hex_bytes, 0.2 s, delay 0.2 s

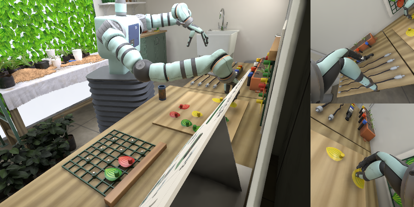R 295 357 714, 0 100 0, 88 0 47, 4, tips 13 31 104, 21 49 105, 6 46 105. L 223 188 1084, 0 100 0, -97 0 23, 81, tips 13 10 103, 18 -89 104, 3 -90 105. Camera 412, -3 45 89, 100 7 0

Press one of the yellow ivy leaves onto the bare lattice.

7A96A17087FA7FE9C1FFF8008008008008008008008008008038047FE800800800000800800800800800800800800800
